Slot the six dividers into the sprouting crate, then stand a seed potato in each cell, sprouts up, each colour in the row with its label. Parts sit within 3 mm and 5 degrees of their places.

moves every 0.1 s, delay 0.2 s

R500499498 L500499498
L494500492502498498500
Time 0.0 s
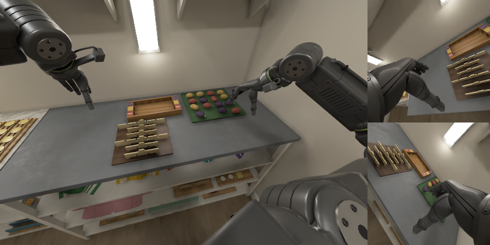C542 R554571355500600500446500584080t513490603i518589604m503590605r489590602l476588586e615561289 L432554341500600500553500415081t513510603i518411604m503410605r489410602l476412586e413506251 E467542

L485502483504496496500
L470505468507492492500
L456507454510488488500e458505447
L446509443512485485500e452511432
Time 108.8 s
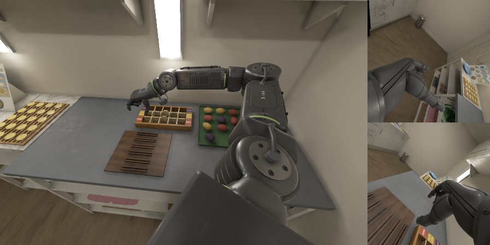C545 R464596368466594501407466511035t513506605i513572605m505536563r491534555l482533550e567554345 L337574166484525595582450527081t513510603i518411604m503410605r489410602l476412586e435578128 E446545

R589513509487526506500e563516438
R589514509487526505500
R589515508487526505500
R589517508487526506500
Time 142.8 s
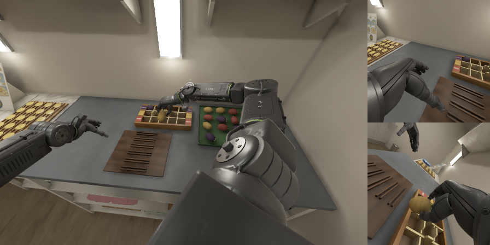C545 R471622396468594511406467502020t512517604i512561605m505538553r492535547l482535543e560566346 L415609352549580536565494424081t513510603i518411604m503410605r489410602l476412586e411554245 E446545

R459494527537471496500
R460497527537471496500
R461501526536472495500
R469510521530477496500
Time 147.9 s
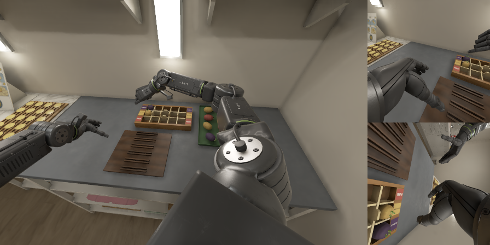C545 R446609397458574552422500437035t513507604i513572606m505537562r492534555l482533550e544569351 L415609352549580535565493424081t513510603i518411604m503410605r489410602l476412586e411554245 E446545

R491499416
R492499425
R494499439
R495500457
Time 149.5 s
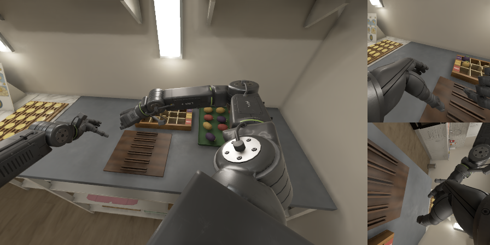C545 R442609360457574551423499436035t513507604i513572606m505537562r492534555l482533550e551567349 L415609353549580535565493424081t513510603i518411604m503410605r489410602l476412586e411554246 E446545

hold
R499498498500499501500
R496495497499498504500
R492490496498496508500e499505499
R488484497497495512500e499510498
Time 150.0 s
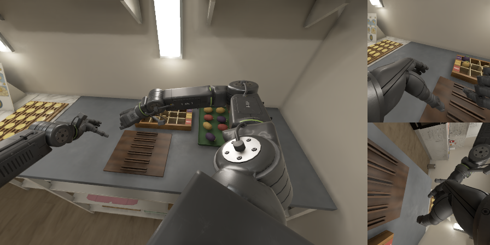C545 R441609360455574550424498435035t513507604i513572606m505537562r492534555l482533550e551567349 L415609353549580535565493424081t513510603i518411604m503410605r489410602l476412586e411554246 E446545

R484478500497495518500e499514497
R483470507497497523500e500516496
R484463519498501529500e501519495
R490458535499508532500
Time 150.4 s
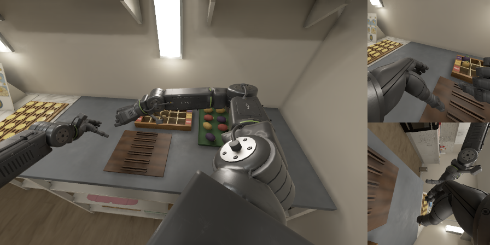C545 R436602360440566545429482432035t513507604i513572606m505537562r492534555l482533550e551571349 L415610353549580535565494424081t513510603i518411604m503410605r489410602l476412586e411554246 E446545

R501457554501518533500
R516462573502528531500e509525488
R536473590503537525500
R558490601502545517500e515525484
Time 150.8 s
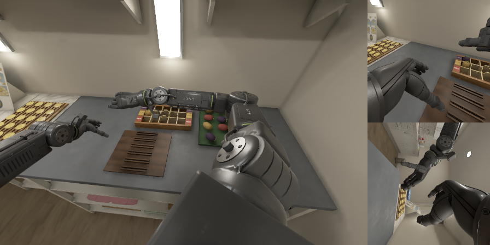C545 R435586380429538559430453446035t513507604i513572606m505537562r492534555l482533550e553578346 L415609353549580536565493424081t513510603i518411604m503410605r489410602l476412586e411554246 E446545

R578508603499550507500e517525482
R595526596495551498500e519522481
R606541582490548489500e520519480
R610550564487542484500e520516480
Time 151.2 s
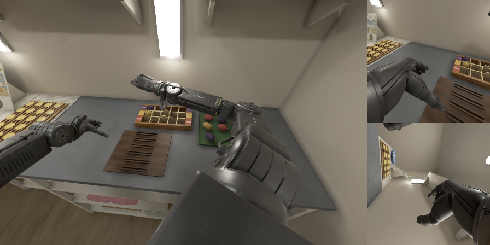C545 R458587411460533586418445483035t513507604i513572606m505537562r492534555l482533550e559585340 L415609352549580535565493424081t513510603i518411604m503410605r489410602l476412586e411554246 E446545

R606553545484535482500e519513482
R595549528483527482500e517510484
R580542515483520484500e514507486
R563532506486514487500e510505489
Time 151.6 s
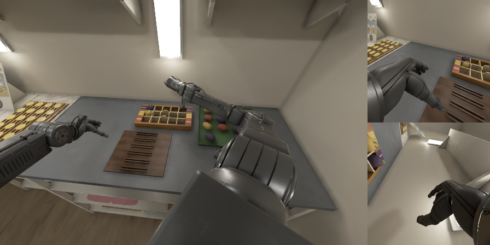C545 R498606431509553584411465531035t513507604i513572606m505537562r492534555l482533550e566589334 L415609352549580535565493424081t513510603i518411604m503410605r489410602l476412586e410554245 E446545

R543522501490509491500e506504493
R525513499494506495500
hold
hold
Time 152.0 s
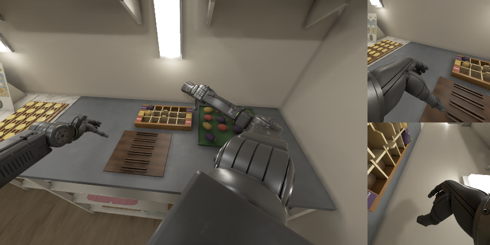C545 R513615432523561576413478543035t513507604i513572606m505537562r492534555l482533550e570590330 L415609352549580535565494424081t513510603i518411604m503410605r489410602l476412586e410555246 E446545

hold
hold
R504500498499500499500
R521509497495502496500e504499498
R547523494487505491500e509501492
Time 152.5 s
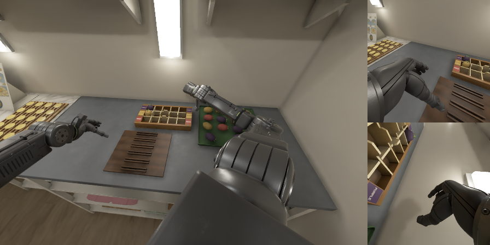C545 R513615432524561576413479544035t513507604i513572606m505537562r492534555l482533550e570590330 L415609352549580535565493424081t513510603i518411604m503410605r489410602l476412586e411554246 E446545

R571535488480507488500e515501486
R579537481476505487500e518499484
R569529479478502490500e517498486
R546517483485500494500e511498491
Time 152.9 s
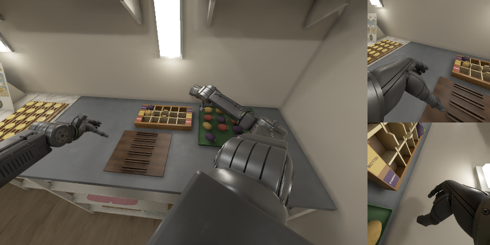C545 R530624429534569564414495551035t513507604i513572606m505537562r492534555l482533550e575590326 L415610352549579535565493424081t513510603i518411604m503410605r489410602l476412586e411555245 E446545

R523507490492500497500
hold
hold
R500499498
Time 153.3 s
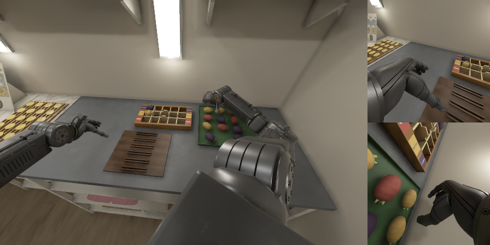C545 R544630424539576552414509551035t513507604i513572606m505537562r492534555l482533550e578590323 L415610352549580536565494424081t513510603i518411604m503410605r489410602l476412586e410555246 E446545

hold
R501499498
R506501496498499500500
R519505490494498499500e505498497
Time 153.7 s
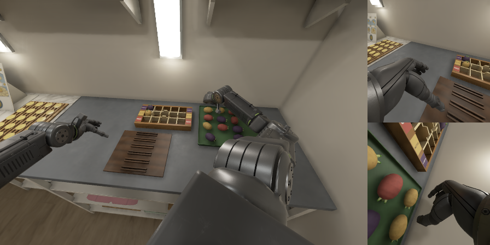C545 R545630424539576551415510551035t513507604i513572606m505537562r492534555l482533550e578590323 L415610352549580535565494424081t513510603i518411604m503410605r489410602l476412586e410555246 E446545

R537508480487496498500e511496491
R555509469482492498500
R565503459480486501500
R566491455483480506500e526484478
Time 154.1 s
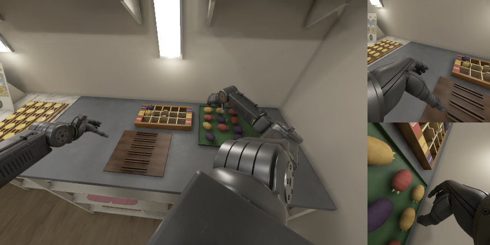C545 R558633417538583541412519543035t513507604i513572606m505537562r492534555l482533550e581589320 L415610352549579535565493424081t513510603i518411604m503410605r489410602l476412586e411555245 E446545

R559477456489476510500e526480478
R547468463496476512500e523479481
R534466472501480511500e517482486
R520474483502487508500e510487493
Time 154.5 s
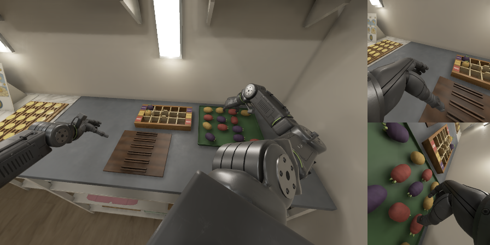C545 R574628404521590538403514520035t513507604i513572606m505537562r492534555l482533550e590583312 L415609352549580536565494424081t513510603i518411604m503410605r489410602l476412586e410555246 E446545

hold
hold
R501498498500499500500
hold
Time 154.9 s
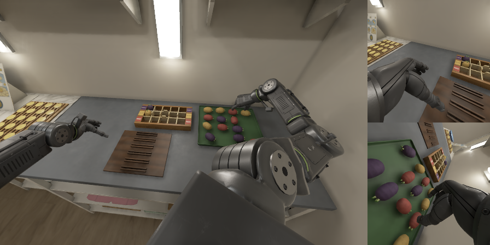C545 R579622400510590541401507509035t513507604i513572606m505537562r492534555l482533550e593580309 L415610353549580536565493424081t513510603i518411604m503410605r489410602l476412586e410555246 E446545

hold
R501511499
R501523500
R501532501
R501532501
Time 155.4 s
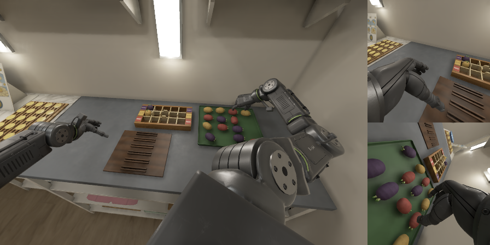C545 R579625401510590541401507508035t513507604i513572606m505537562r492534555l482533550e592582310 L415609353549580536565494424081t513510603i518411604m503410605r489410602l476412586e410555246 E446545

R501523500
R500511499
hold
hold
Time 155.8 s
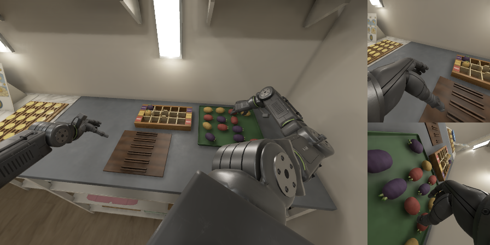C545 R579634401510591541401507508035t513507604i513572606m505537562r492534555l482533550e590585311 L415610352549580535565493424081t513510603i518411604m503410605r489410602l476412586e410555246 E446545

hold
hold
hold
R500511501500501500500
R501523504
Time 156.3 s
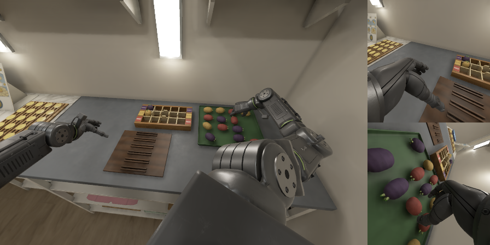C545 R579634401510590541401507508035t513507604i513572606m505537562r492534555l482533550e590585311 L415609353549580536565494424081t513510603i518411604m503410605r489410602l476412586e410555246 E446545

R501530505
R501528505
R501519502
hold
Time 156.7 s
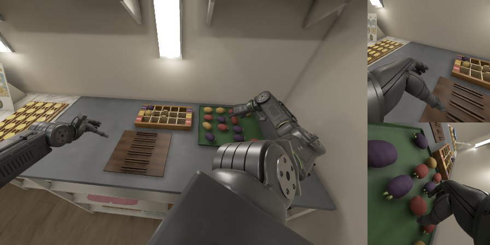C545 R579642403510591541401507509035t513507604i513572606m505537562r492534555l482533550e586588314 L415609353549580536565494424081t513510603i518411604m503410605r489410602l476412586e410555246 E446545

hold
hold
hold
hold
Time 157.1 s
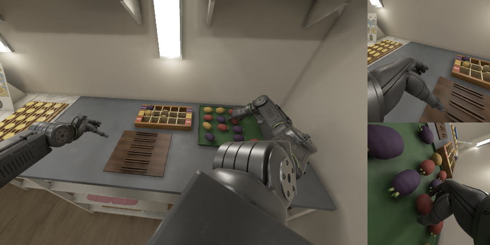C545 R580645403510591541401507509035t513507604i513572606m505537562r492534555l482533550e585589315 L415609352549580536565494424081t513510603i518411604m503410605r489410602l476412586e410555246 E446545

Rt500505500i500496500
hold
Rt500505500i500496500
Rt500504500i500495500
Rt500504500i500495500
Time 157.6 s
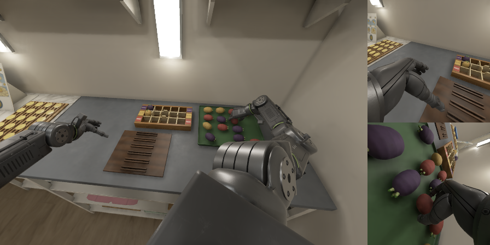C545 R580646403510591541401507509029t513511604i513568606m505537562r492534555l482533550e585589315 L415610352549580535565493424081t513510603i518411604m503410605r489410602l476412586e410555246 E446545

Rt500504500i500495500
Rt500499500i500499500
Rt500507499i501492499m500500499r500500499
Rt501514497i502485497m500500497r500500497l500500498
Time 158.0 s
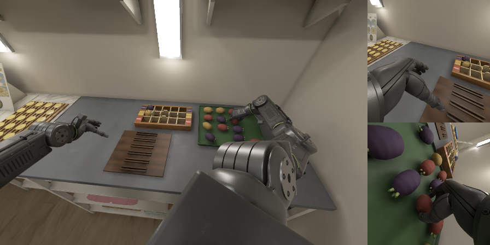C545 R580646403510591541401507509025t513513605i513565606m505537562r492534555l482533550e585589315 L415610352549580536565494424081t513510603i518411604m503410605r489410602l476412586e410555246 E446545

Rt501520495i502480495
R500494499t501519496m500500497
R500486499t501520496i502480495m500500497r500500498l501500498
R494474496501501500500r500500498e511490492
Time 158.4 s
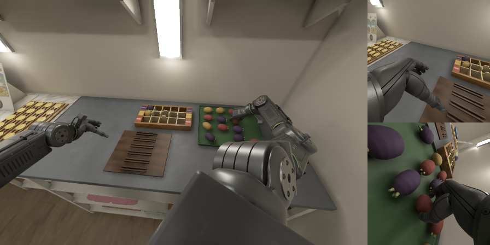C545 R580646403510591541401507509022t513515604i513563605m505537559r492534553l482533548e585589315 L415610352549580535565494424081t513510603i518411604m503410605r489410602l476412586e410555246 E446545

R483463490501502500500m500500497r500500498l500500498
R466463481500504500500
R447472472500505500500m500500498r500500498l500500498e512506469
R433483465500507501500m500500498r500500498e505516469
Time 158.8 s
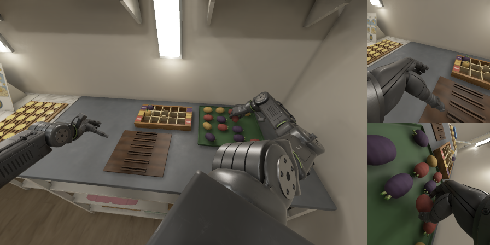C545 R577637402511590542401507511022t513515604i513563605m506537556r492534551l482533546e590585309 L415609352549580535565493424081t513510603i518411604m503410605r489410602l476412586e410555245 E446545

R426490462500507501500e497525473
R424494461500508501500e494523480
R423497461500508501500m500501499r500501499l500501499
R423500461500508501500
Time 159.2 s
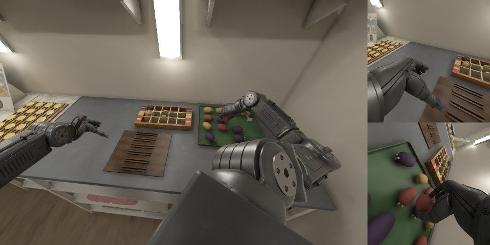C545 R555631391515590540402508519022t513515604i513563605m506537554r492534549l482533544e591592300 L415610353549580535565493424081t513510603i518411604m503410605r489410602l476412586e410555246 E446545

R423503461500507502500
R424506461500507502500
R424508461500507502500r499501499l500501499
R430515464501507501500e473525512
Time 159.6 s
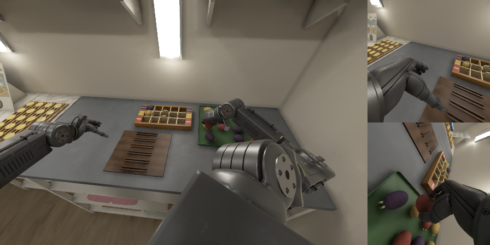C545 R529632379519590539404508528022t513515604i513563605m506538553r492535548l482534543e587597299 L415610353549580535565493424081t513510603i518411604m503410605r489410602l476412586e410555246 E446545

R442526470501506501500e472527507
R460532479
R478530487
R491522493
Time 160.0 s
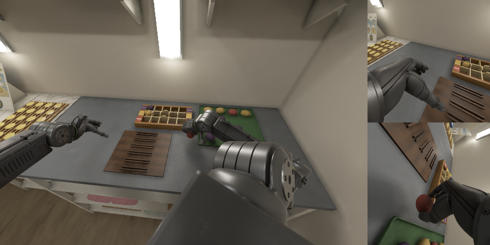C545 R507639368522590538407508536022t513515604i513563605m506538553r491536547l482535543e579606301 L415610353549580536565493424081t513510603i518411604m503410605r489410602l476412586e411555246 E446545

R498512497
hold
hold
hold
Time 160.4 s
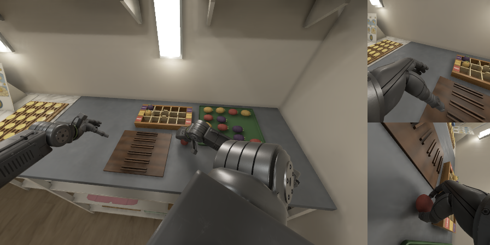C545 R503646366521590537407507536022t513515604i513563605m506538553r491536547l482535543e577609300 L415609353549580535565494424081t513510603i518411604m503410605r489410602l476412586e411555246 E446545

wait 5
Rt501510498i501490498
Rt500499500i500499500
Ri500501500
Rt500499500i500502500
Rt500499500i500502500
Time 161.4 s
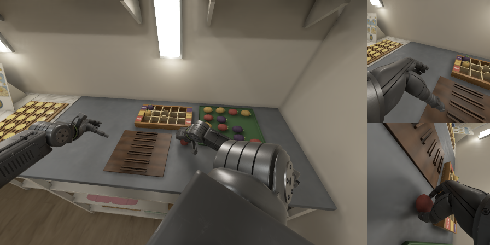C545 R503646366521590537407507536025t513513604i513564605m506538553r491536547l482535543e577608300 L415609353549580535565494424081t513510603i518411604m503410605r489410602l476412586e411555246 E446545

Rt500498500i500502500
Rt500493500i500507500m500499503r500500502l500499503
Rm500500505r500499503
Rm500500505r500499506l501498505
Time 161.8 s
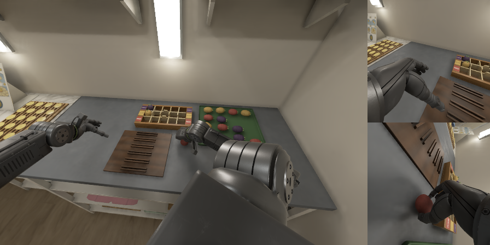C545 R503646366521590537407507536030t513511605i513568605m506538554r491536548l482535543e577608300 L415609353549580535565494424081t513510603i518411604m503410605r489410602l476412586e411555246 E446545

Rm500500505l500499503
Rm500499504l500500502
R500499499m500499503r500500502l500500501
R501499501494501503500l501500501
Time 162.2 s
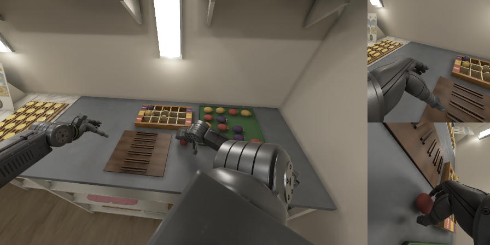C545 R503646366521590537407507536036t513506604i513572605m506537560r491535553l482533548e577608300 L415609353549580535565494424081t513510603i518411604m503410605r489410602l476412586e411555246 E446545

R503499504483501510500m500500501
R504499506473501516500r500500501l500500501
R505499508466501521500l500500501e501488521
R506499509462502523500r500499501e494493521
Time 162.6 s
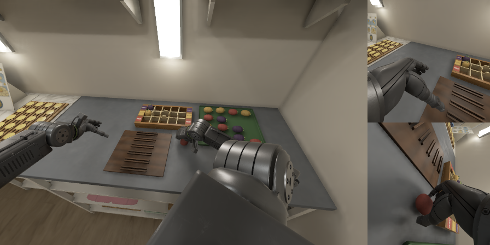C545 R504647367513597523407504536036t513506604i513572605m506537562r491535555l482533549e578606303 L415609353549580536565494424081t513510603i518411604m503410605r489410602l476412586e411555246 E446545

R506499510461502525500
R504499509462501525500e486498524
R503500508463501524500e487492529
R503499506471501519500e491489526
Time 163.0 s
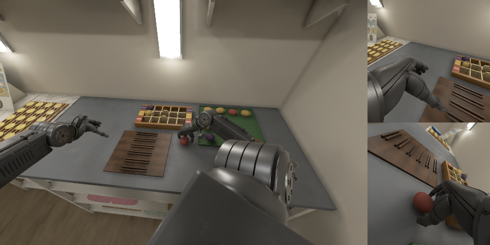C545 R505647368490598484407497537036t513506604i513572605m506537562r491534556l482533550e575605310 L415610353549580536565494424081t513510603i518411604m503410605r489410602l476412586e411555246 E446545

R503498504
R502498501493501505500
hold
hold
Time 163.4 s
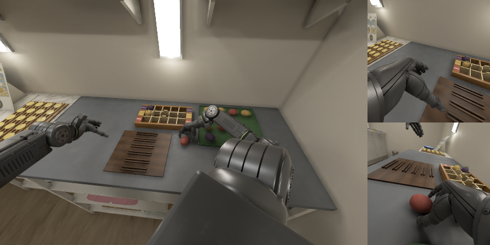C545 R505647370471585456409490540036t513506604i513572605m506537562r491534556l482533550e573602316 L415610352549580535565493424081t513510603i518411604m503410605r489410602l476412586e411555245 E446545

hold
hold
hold
Rt500505500i500495500
hold
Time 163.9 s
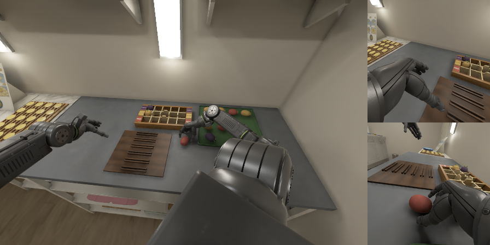C545 R505647370470584455409490541036t513506604i513572605m506537562r491534556l482533550e573602317 L415610353549580535565493424081t513510603i518411604m503410605r489410602l476412586e411555246 E446545

R500499498i500495500
Rt500504500i500495500
Rt499504500i500495500
Rt499504500i500495500
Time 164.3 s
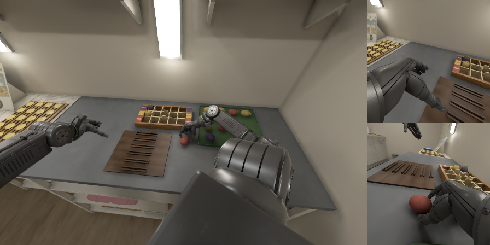C545 R505647370470584455409490541027t513512604i513565605m506537562r491534556l482533550e573602317 L415610353549580535565494424081t513510603i518411604m503410605r489410602l476412586e411555246 E446545

Rt500504500i500495500
Rt500504500i500499500
Ri500496499
Rt500510499i501489498m500500498r500500498l501500499
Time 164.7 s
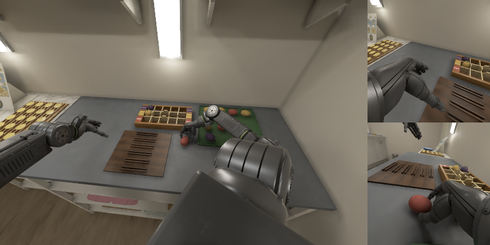C545 R505647370470584455409490541023t513514605i513563606m506537562r491534556l482533550e573602317 L415610353549580535565494424081t513510603i518411604m503410605r489410602l476412586e411555246 E446545

Rt501516497i502483496m500500497l501500498
Rt501517496i502483496r500500497
Rt502519495i503482495m500500497l500500498
Ri503481495r500500498l500500498
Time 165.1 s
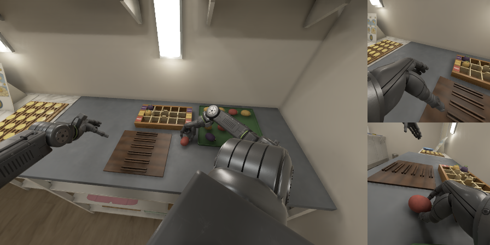C545 R505647370470584455409490541020t512516604i512561605m506537559r491534553l482533548e573602317 L415610353549580535565493424081t513510603i518411604m503410605r489410602l476412586e411555246 E446545

Rm500500497r500500498
Rt501518496r500500498l500501498
R500494498
R500487498m500500498r500500498l500501498e505492504
